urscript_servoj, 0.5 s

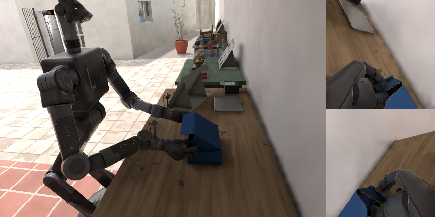R joints 14 29 -46 101 -42 -51 169, 534 -146 102, 82 54 -20, 52 -84 -15, 29, tips 15 25 125, 23 69 126, 6 69 125, -10 40 66, -22 39 60. L joints 18 18 -45 97 -36 -53 160, 552 79 101, 79 -57 -23, -52 -82 24, 6, tips 16 -38 124, 23 -58 125, 6 -59 125, -10 -42 58, -22 -40 53. Torso joints 343. Base. Camera 543 -944 664, -15 90 -42, 99 12 -8
servoj([0.2513, 0.5067, -0.8017, 1.7634, -0.7327, -0.8952, 2.9449]) # right
rq_move(177) # right
set_thumb([0.015, 0.025, 0.125]) # right
set_index([0.023, 0.069, 0.126]) # right
set_middle([0.006, 0.069, 0.125]) # right
set_ring([-0.010, 0.040, 0.066]) # right
set_little([-0.022, 0.039, 0.060]) # right
servoj([0.3070, 0.3177, -0.7850, 1.6860, -0.6231, -0.9208, 2.7843]) # left
rq_move(240) # left
set_thumb([0.016, -0.038, 0.124]) # left
set_index([0.023, -0.058, 0.125]) # left
set_middle([0.006, -0.059, 0.125]) # left
set_ring([-0.010, -0.042, 0.058]) # left
set_little([-0.022, -0.040, 0.053]) # left
set_torso([0.343])
set_base([0.000, 0.000, 0.0000])

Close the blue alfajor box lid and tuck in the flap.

servoj([0.1347, 0.6490, -0.6965, 1.9875, -0.4353, -0.8814, 2.5785]) # right
rq_move(170) # right
set_thumb([0.015, 0.023, 0.125]) # right
set_index([0.023, 0.070, 0.126]) # right
set_middle([0.006, 0.070, 0.125]) # right
set_little([-0.021, 0.039, 0.060]) # right
servoj([0.3069, 0.3185, -0.7847, 1.6860, -0.6224, -0.9153, 2.7867]) # left
rq_move(255) # left
set_thumb([0.015, -0.043, 0.122]) # left
set_index([0.023, -0.057, 0.125]) # left
set_middle([0.006, -0.055, 0.124]) # left
set_little([-0.021, -0.041, 0.053]) # left
set_base([0.000, 0.000, 0.0001])
